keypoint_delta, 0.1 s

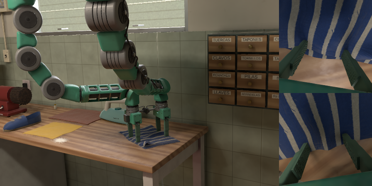R 93 570 1697, 0 100 0, -42 0 91, 75. L -54 569 1628, 1 100 0, 42 0 -91, 79. Base. Camera 579, -1 20 98, 100 5 0

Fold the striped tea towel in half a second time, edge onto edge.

R498508498497500509505500490 L497510499494500508503500490 B500500500
